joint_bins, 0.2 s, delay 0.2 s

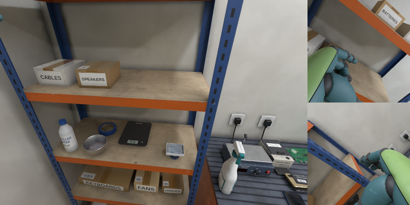R joints 91 63 -40 134 75 -66 133, 423 -116 571, 31 93 -18, 94 -33 -10, 96, tips 15 -12 123, 21 106 124, 4 106 125, -13 107 122, -28 104 102. L joints -21 75 112 125 102 -91 98, 241 407 628, 72 -66 -21, -69 -71 -12, 66, tips 15 8 124, 16 -102 125, 6 -44 75, -10 -40 66, -22 -39 60. Camera 131 41 630, 78 39 -49, 45 -89 0

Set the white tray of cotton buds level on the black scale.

128 128 128 128 128 128 128 255 128 128 128 128 128 128 128 128 128 128 128 128 128 128 128 125 101 109 141 129 148 103 172 128 128 128 128 128 128 128 128 128 128 128 128 128 128 128
